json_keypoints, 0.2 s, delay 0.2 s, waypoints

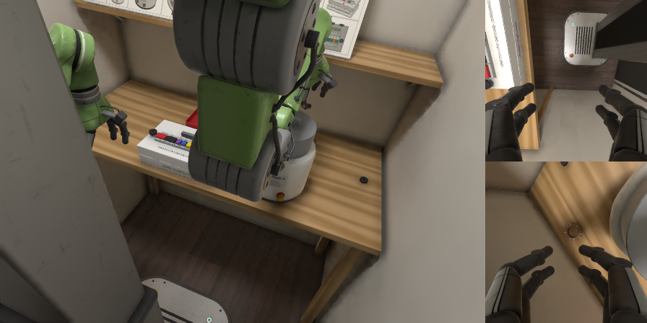R 598 -248 1027, 45 -16 -88, -72 52 -46, 39, tips 18 -27 146, 18 27 146, -18 28 146, -18 -28 146. L 194 188 958, 0 0 -100, -100 -1 0, 99, tips 18 58 147, 18 -58 147, -18 -57 147, -18 58 146. Base. Camera -194 -285 1442, 70 20 -68, 35 -93 8
{"right": {"points": [544.0, -229.2, 1132.7, 619.3, -263.3, 1040.9, 577.0, -232.7, 1013.7], "thumb": [18.2, -27.4, 146.5], "index": [18.4, 27.5, 146.4], "middle": [-18.4, 27.5, 146.4], "ring": [-18.4, -27.7, 146.4]}, "left": {"points": [194.1, 187.7, 1077.6, 134.5, 187.7, 957.6, 253.7, 188.6, 957.6], "thumb": [18.2, 57.7, 146.7], "index": [18.4, -57.5, 146.7], "middle": [-18.4, -57.4, 146.5], "ring": [-18.4, 57.8, 146.3]}, "base": [0.0, 0.0, 0.000]}

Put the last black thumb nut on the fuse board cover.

{"right": {"points": [542.0, -337.9, 1101.9, 601.0, -387.3, 1005.2, 585.2, -333.4, 986.1], "thumb": [18.2, -27.9, 146.5], "index": [18.4, 27.6, 146.3], "middle": [-18.4, 27.6, 146.3], "ring": [-18.4, -27.8, 146.3]}, "left": {"points": [194.1, 187.8, 1077.5, 134.6, 187.8, 957.5, 253.6, 188.8, 957.6], "index": [18.4, -57.3, 146.9], "middle": [-18.4, -57.3, 146.2], "ring": [-18.4, 57.8, 146.2]}, "base": [-0.4, -0.7, 0.000]}
